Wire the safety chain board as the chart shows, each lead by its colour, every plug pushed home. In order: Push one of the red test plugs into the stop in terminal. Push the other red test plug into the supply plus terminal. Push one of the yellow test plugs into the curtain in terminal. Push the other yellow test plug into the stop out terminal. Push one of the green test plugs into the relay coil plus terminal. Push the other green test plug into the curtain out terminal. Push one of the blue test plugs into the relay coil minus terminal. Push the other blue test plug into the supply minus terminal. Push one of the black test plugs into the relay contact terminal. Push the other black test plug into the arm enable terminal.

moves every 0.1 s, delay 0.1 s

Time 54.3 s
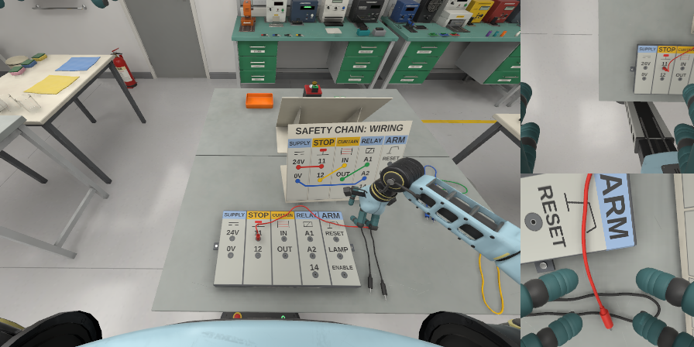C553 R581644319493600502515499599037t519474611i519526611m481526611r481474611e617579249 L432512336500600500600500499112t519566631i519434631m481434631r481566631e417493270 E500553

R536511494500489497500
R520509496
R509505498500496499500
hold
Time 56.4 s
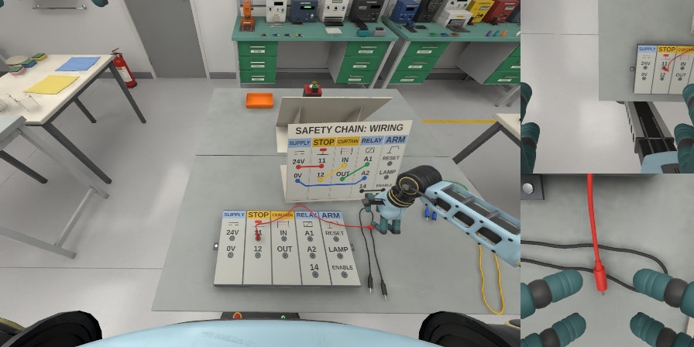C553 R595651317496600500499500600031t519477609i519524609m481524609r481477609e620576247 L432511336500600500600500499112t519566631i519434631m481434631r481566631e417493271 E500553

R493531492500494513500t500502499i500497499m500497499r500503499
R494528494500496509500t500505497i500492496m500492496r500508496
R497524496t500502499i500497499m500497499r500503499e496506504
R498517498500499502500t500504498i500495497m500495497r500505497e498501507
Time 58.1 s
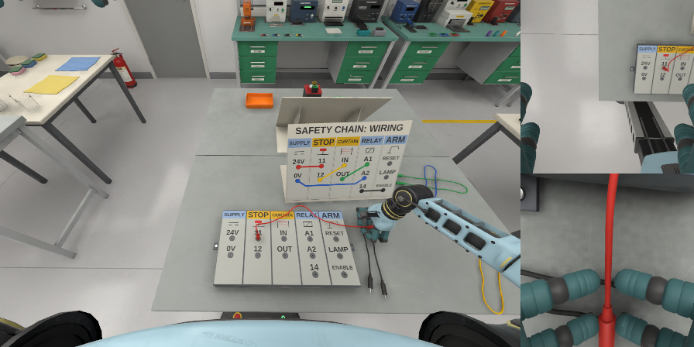C553 R592666315480598498491501600007t519489609i519512609m481513610r481487610e618580248 L432511336500600500600500499112t519566631i519434631m481434631r481566631e417493271 E500553

Rt500505500i500495500m500501499
Rt500505500i500495500
Rt500502498i500498498m500498499r500502499
Rt500504496i500494495m500494497r500506497
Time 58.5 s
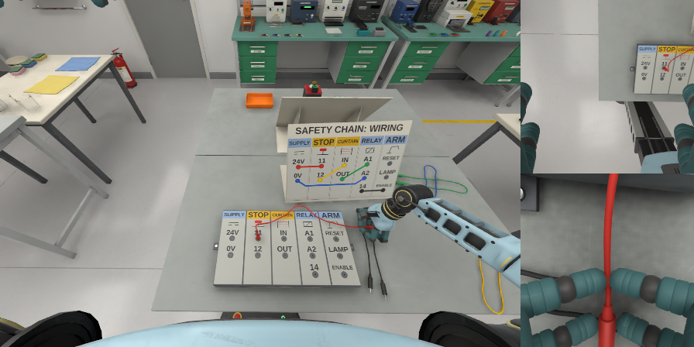C553 R592666315480598498491501600001t519492611i519509611m481514609r481486609e618580248 L432511336500600500600500499112t519566631i519434631m481434631r481566631e417493271 E500553

Rt500506494i500490492m500490495r500510495
Rt500507494i500489492m500490494r500510494
hold
hold
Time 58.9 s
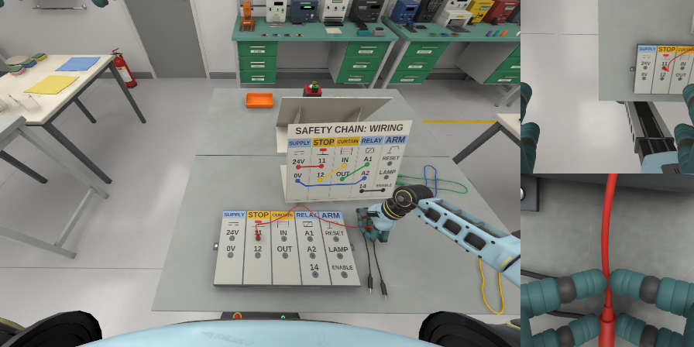C553 R592666315480598498491501600000t519493610i519508609m481512609r481488608e618580248 L432511336500600500600500499112t519566631i519434631m481434631r481566631e417493271 E500553

R498493499t500508494i500489492m500490493r500509493
R496484499r500510493
R489467499
R481452498500500501500
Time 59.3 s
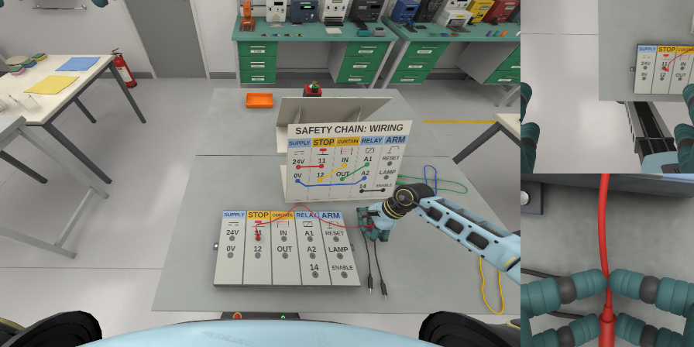C553 R591663315480598498491501600000t519493609i519508609m481512609r481488608e618579247 L432511336500600500600500499112t519566631i519434631m481434631r481566631e417493271 E500553

R470443498500501507500
R462441497499503513500
R455442497498504520500
R451444496498504525500
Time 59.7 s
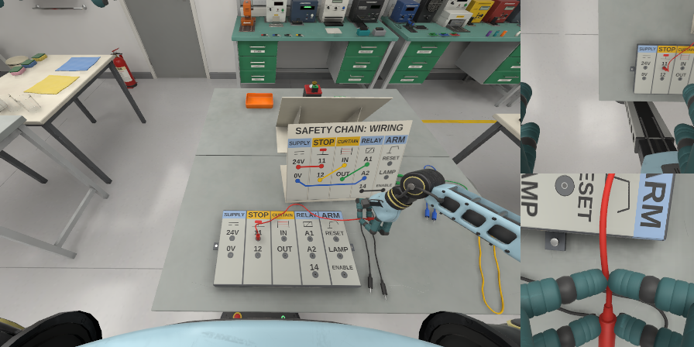C553 R582646314473596498493500600000t519493609i519508609m481512609r481488608e622571246 L432511336500600500600500499112t519566631i519434631m481434631r481566631e417493271 E500553

R448448497498505529500
R446451497498506531500
R448457498499507530500
R453464499500507528500
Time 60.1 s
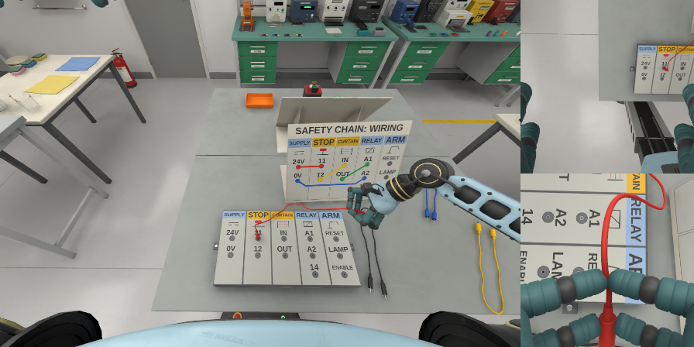C553 R564629314445584499499500600000t519493609i519508609m481512609r481488608e623567245 L432511336500600500600500499112t519566631i519434631m481434631r481566631e417493271 E500553

R462473499500507522500
R472481500500506517500
R483489500500504511500
hold
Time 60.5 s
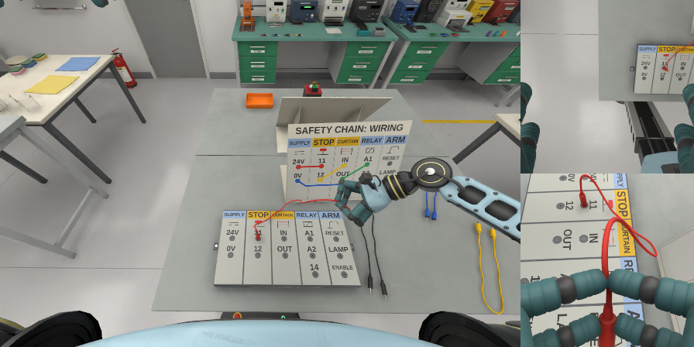C553 R552620314428569504506500600000t519493609i519508609m481512609r481488608e624566244 L432511336500600500600500499112t519566631i519434631m481434631r481566631e417493271 E500553

hold
hold
hold
hold
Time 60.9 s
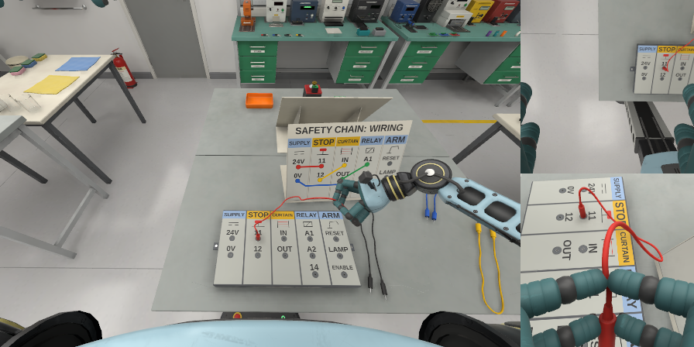C553 R551619314425566505507501600000t519493609i519508609m481512609r481488608e623567243 L432511336500600500600500499112t519566631i519434631m481434631r481566631e417493271 E500553

hold
hold
hold
B497502500
B487507500
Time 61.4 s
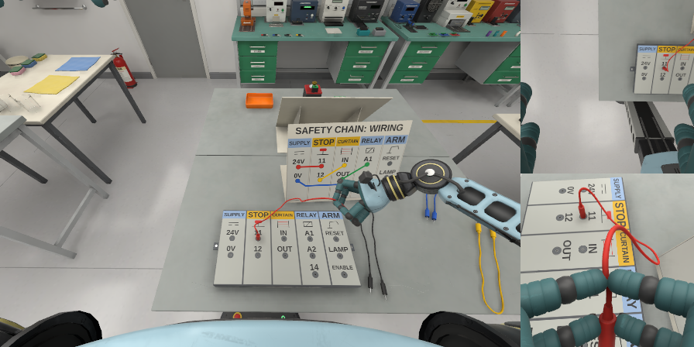C553 R551619314425566505507501600000t519493609i519508609m481512609r481488608e623567243 L432511336500600500600500499112t519566631i519434631m481434631r481566631e417493271 E500553

B473514500
B462520500
B456523500
R497497494 B457522500
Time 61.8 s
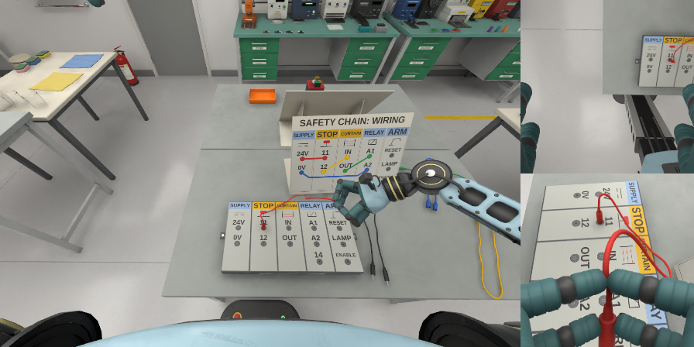C553 R550619313425566505507501600000t519493609i519508609m481512609r481488608e624566244 L431511335500600500600500499112t519566631i519434631m481434631r481566631e417493270 E500553

B465517500
B479511500
hold
hold
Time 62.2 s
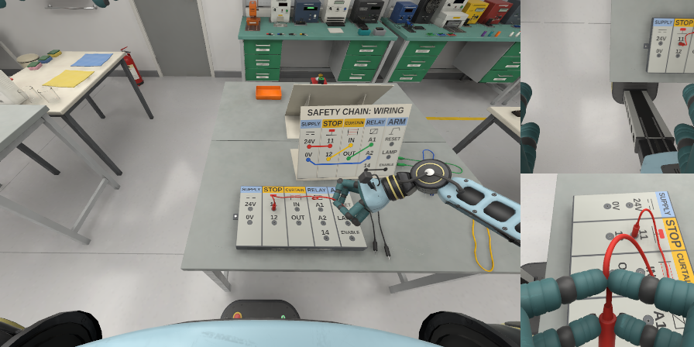C553 R551619316425566505507500600000t519493609i519508609m481512609r481488608e625567247 L432511337501600501600499499112t519566631i519434631m481434631r481566631e419494275 E500553

hold
hold
hold
hold
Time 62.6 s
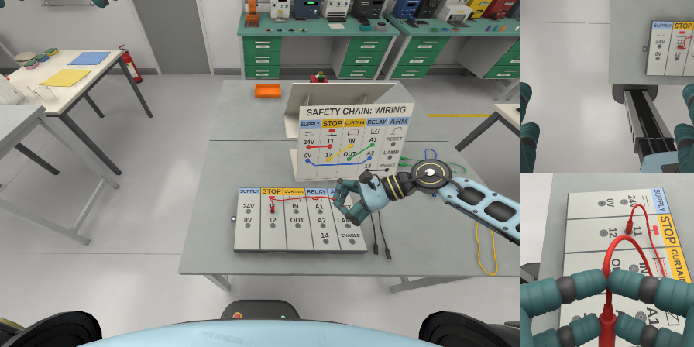C553 R551620314425566505507501600000t519493609i519508609m481512609r481488608e623567242 L432512336500600499600500499112t519566631i519434631m481434631r481566631e417493269 E500553

hold
hold
hold
hold
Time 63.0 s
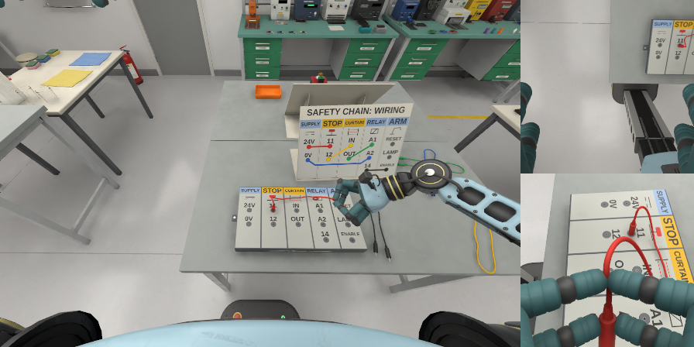C553 R551619314425566505507501600000t519493609i519508609m481512609r481488608e623567244 L432512337500600500600500499112t519566631i519434631m481434631r481566631e417493271 E500553

hold
hold
hold
hold
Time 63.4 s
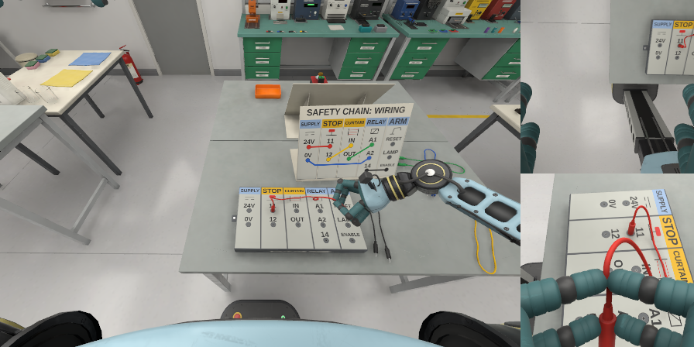C553 R551619314425566505507500600000t519493609i519508609m481512609r481488608e623567243 L432511336500600500600500499112t519566631i519434631m481434631r481566631e417493271 E500553

hold
hold
hold
R489494498501503505500
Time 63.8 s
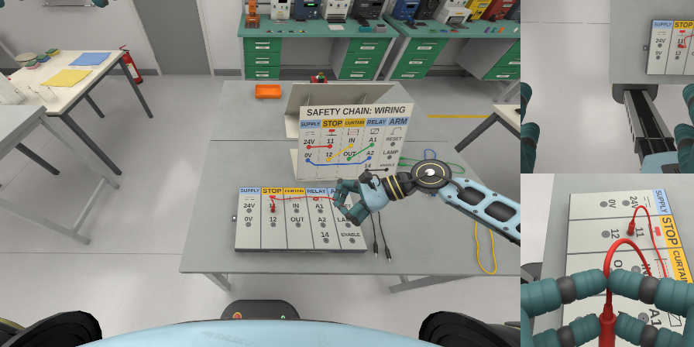C553 R551619314425566505507501600000t519493609i519508609m481512609r481488608e623567243 L432512336500600500600500499112t519566631i519434631m481434631r481566631e417493271 E500553

R477488499501507512500
R461482500503514520500
R449478501505520525500
R443478501507525527500e493524481
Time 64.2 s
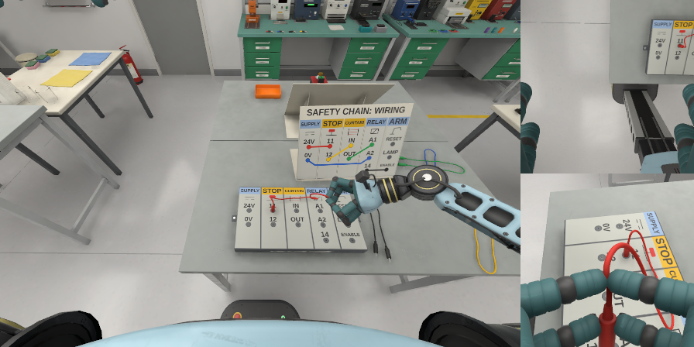C553 R543615315418555513516500599000t519493609i519508609m481512609r481489608e623567242 L432511336500600500600500499112t519566631i519434631m481434631r481566631e417493271 E500553

R444481502508528526500e487539475
R453485502509527522500
R461488503508525518500
R466491502508523515500
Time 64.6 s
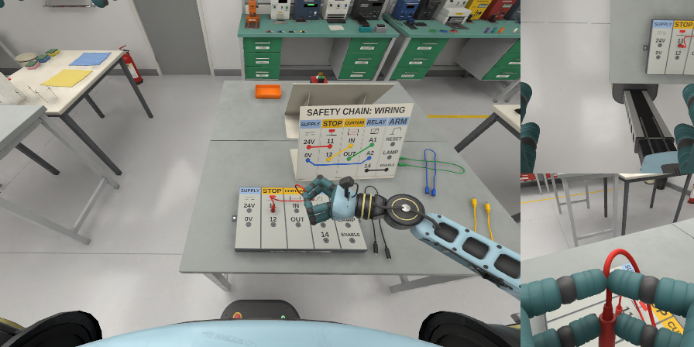C553 R526610317414530542544500590000t519493609i519508609m481512609r481489608e621576236 L432512336500600500600500499112t519566631i519434631m481434631r481566631e417493271 E500553

R467492503508522513500
R469494503509523511500
R471499504508524509500
R469505505508528508500e470542525
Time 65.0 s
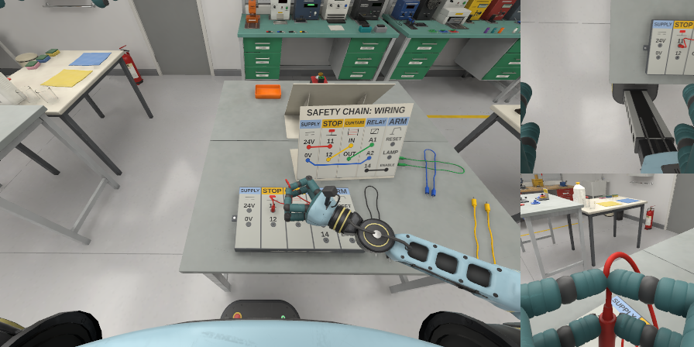C553 R515607319424513564565500576000t519493609i519508609m481512609r481489608e619579242 L432512337500600500600500499112t519566631i519434631m481434631r481566631e417493271 E500553

R463508506508532507500e454549541
R457512508507536506500e436542572
R453518511505538503500e415531592
R453529514503537499500e401525581
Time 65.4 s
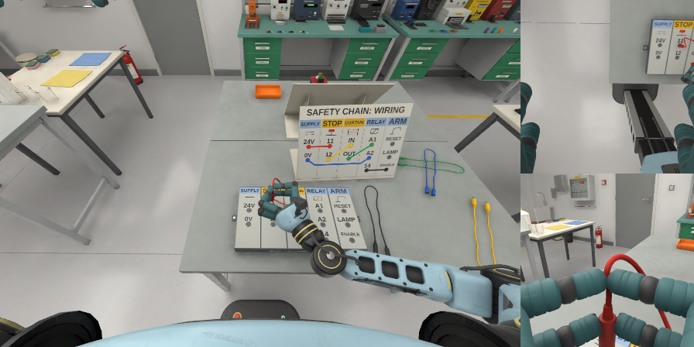C553 R504609324452500588588503548000t519493609i519507608m481512609r481489608e606593255 L432511336500600500600500499112t519566631i519434631m481434631r481566631e417493271 E500553

R455542518501533497500e397527549
R462550519500526497500e411525519
R473552517499516498500
R485547514
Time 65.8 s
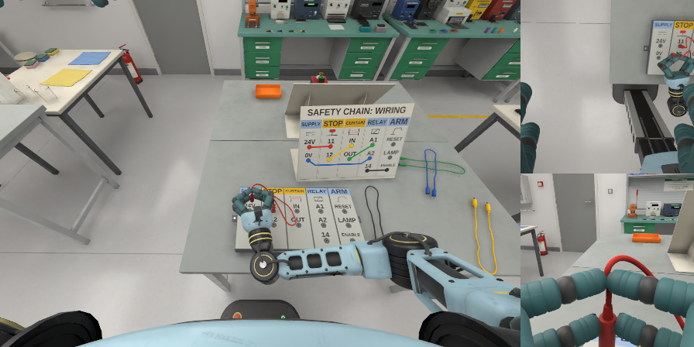C553 R492623330485499599599500515000t519493609i519507608m481512609r481489608e577602273 L432512336500600500600500499112t519566631i519434631m481434631r481566631e418493270 E500553

R494539510
R498527507
R500516504
hold
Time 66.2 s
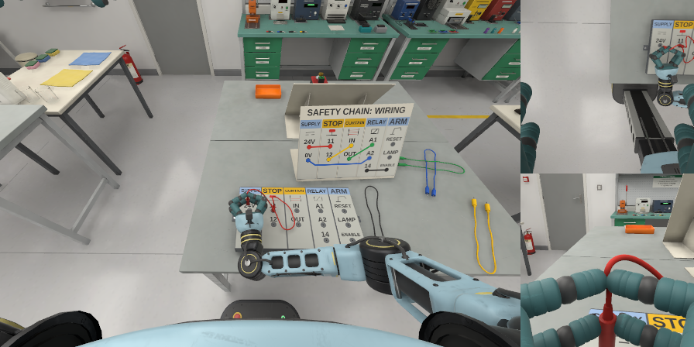C553 R489635334489499599599500511000t519493609i519507608m481512609r481489608e565606273 L432512336500600500600500499112t519566631i519434631m481434631r481566631e417493271 E500553

hold
hold
hold
hold
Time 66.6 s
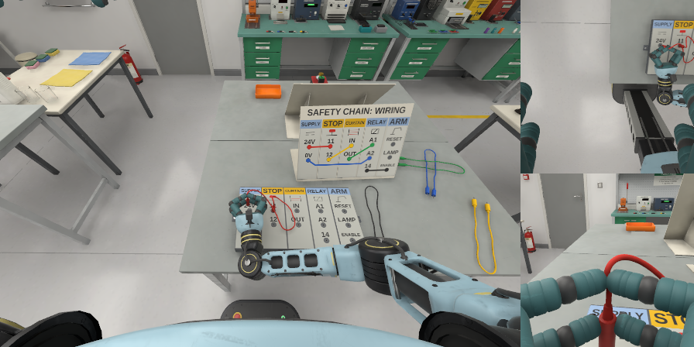C553 R489636334489500599599500511000t519493609i519507608m481512609r481489608e565606272 L432512336500600500600500499112t519566631i519434631m481434631r481566631e418493271 E500553

hold
R502499500
hold
hold
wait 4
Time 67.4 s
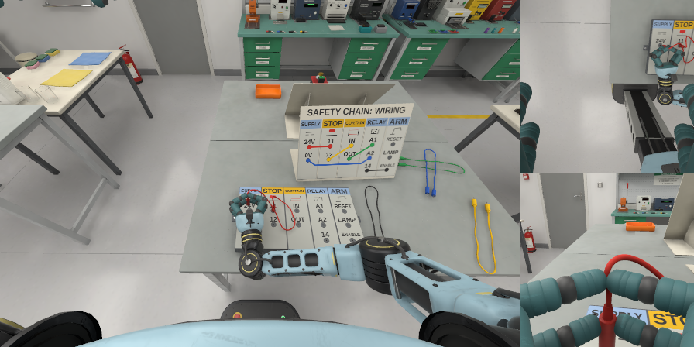C553 R489636334489500599599500511000t519493609i519507608m481512609r481489608e565606273 L432512336500600500600500499112t519566631i519434631m481434631r481566631e418493271 E500553

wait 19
R503488498
R506474498
R509456497
R511441497e524485514
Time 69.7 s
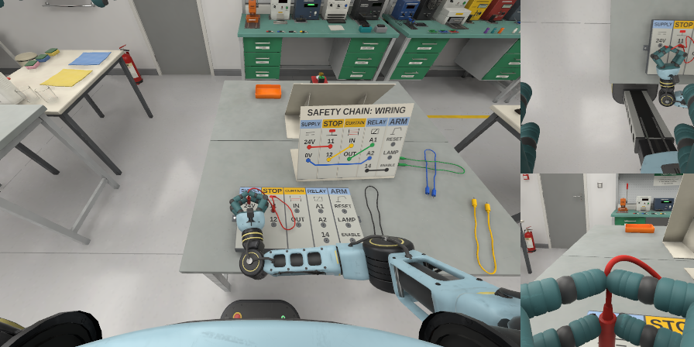C553 R490632334489501599599500511000t519493609i519507608m481512609r481489608e567605273 L432512336501600500600499499112t519566631i519434631m481434631r481566631e418493271 E500553

R512432499501499501500e523471530
R512427501e519454544
R512427504501498501500e515442550
R511427508500498500500e513435547
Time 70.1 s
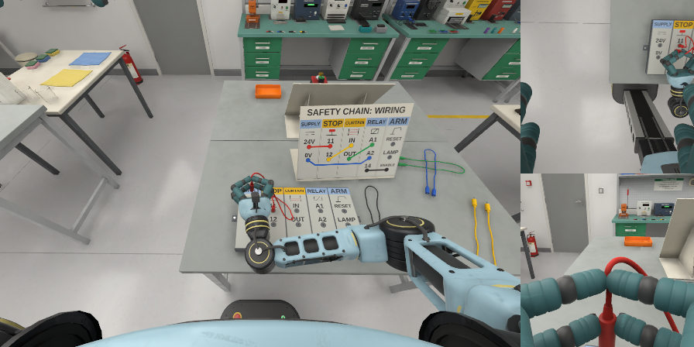C553 R493610334488500599599501512000t519493609i519507608m481512609r481489608e574597281 L432511336500600500600500499112t519566631i519434631m481434631r481566631e417493271 E500553

R511428513500497500500e514433539
R510429519501496500500e515433530
R508434528501496500500e516429524
R506441538501495500500e514428517
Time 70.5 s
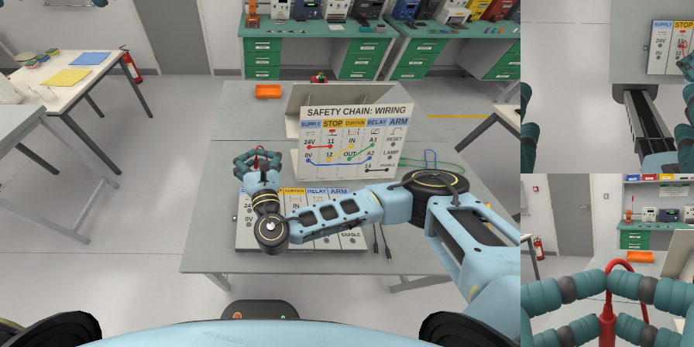C553 R497587339483500599599501517000t519493609i519507608m481512609r481489608e580577294 L432512336500600500600500499112t519566631i519434631m481434631r481566631e417493270 E500553

R504458550500496500500e509432512
R501477560500496500500e499439509
R499499564499497500500e489454507
R496517564e480479507
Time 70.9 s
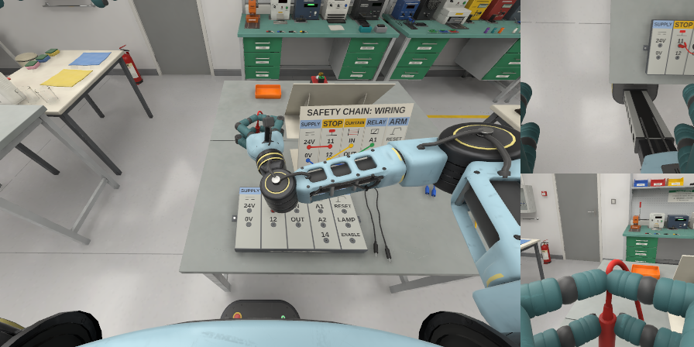C553 R497575356479499598598500521000t519494609i519507608m481512609r481489608e582555299 L432512336500600500600500499112t519566631i519434631m481434631r481566631e417493270 E500553

R492535556499498500500e476503507
R489548545500497500500
R488554530
R488552517
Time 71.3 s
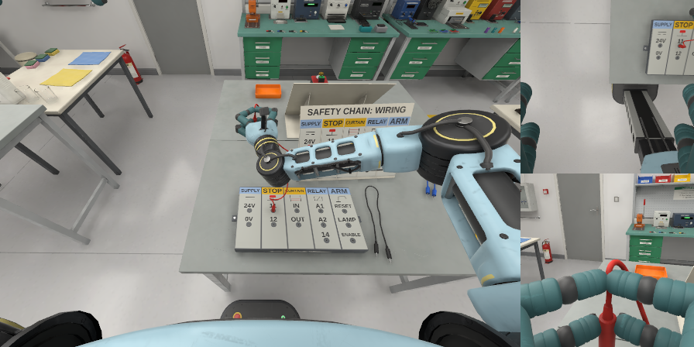C553 R495586374477499597597501523000t519494609i519507608m481512609r481489608e575551302 L432511336500600500600500499112t519566631i519434631m481434631r481566631e418493270 E500553

R490544507499498499500
R492533501
R495521499
hold
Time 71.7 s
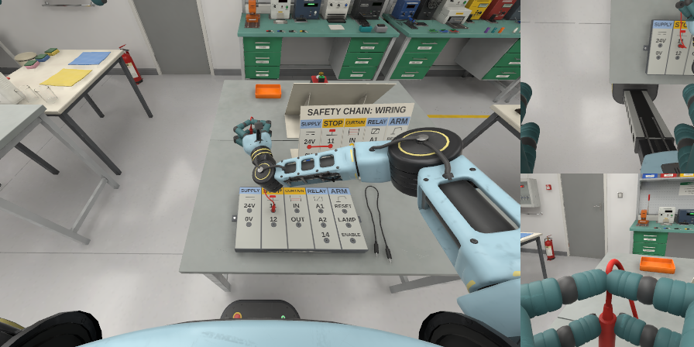C553 R491599377475500597597500525000t519494609i519506608m481512609r481489608e568560302 L432511336500600500600500499112t519566631i519434631m481434631r481566631e418493270 E500553

hold
hold
hold
hold
